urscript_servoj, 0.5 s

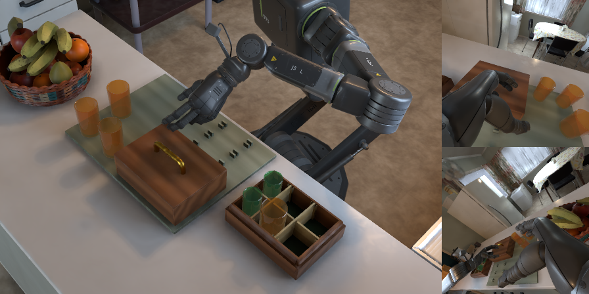R joints 75 51 -18 113 -78 63 -100, 455 -132 302, -14 97 -19, 99 14 -2, 96, tips 15 -12 123, 21 106 124, 4 106 125, -13 107 122, -28 104 102. L joints 136 73 -109 128 58 -68 127, 524 270 131, 53 -49 -69, -67 -74 1, 75, tips 15 -2 125, 24 -91 125, 6 -92 126, -10 -40 66, -21 -39 59. Torso joints 182. Base. Camera 868 1167 1039, -31 -60 -73, -90 44 2
servoj([1.3095, 0.8817, -0.3191, 1.9680, -1.3694, 1.1068, -1.7403]) # right
rq_move(0) # right
set_thumb([0.015, -0.012, 0.123]) # right
set_index([0.021, 0.106, 0.124]) # right
set_middle([0.004, 0.106, 0.125]) # right
set_ring([-0.013, 0.107, 0.122]) # right
set_little([-0.028, 0.104, 0.102]) # right
servoj([2.3803, 1.2659, -1.9066, 2.2422, 1.0200, -1.1894, 2.2132]) # left
rq_move(56) # left
set_thumb([0.015, -0.002, 0.125]) # left
set_index([0.024, -0.091, 0.125]) # left
set_middle([0.006, -0.092, 0.126]) # left
set_ring([-0.010, -0.040, 0.066]) # left
set_little([-0.021, -0.039, 0.059]) # left
set_torso([0.182])
set_base([0.000, 0.000, 0.0000])

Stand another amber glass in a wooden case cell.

servoj([1.3155, 0.8824, -0.3183, 1.9688, -1.3681, 1.1091, -1.7368]) # right
servoj([2.2828, 0.9472, -1.8899, 2.0516, 1.0017, -0.9808, 2.2725]) # left
rq_move(55) # left
set_index([0.024, -0.092, 0.125]) # left
set_little([-0.021, -0.039, 0.060]) # left
set_torso([0.181])
set_base([0.000, 0.000, -0.0001])
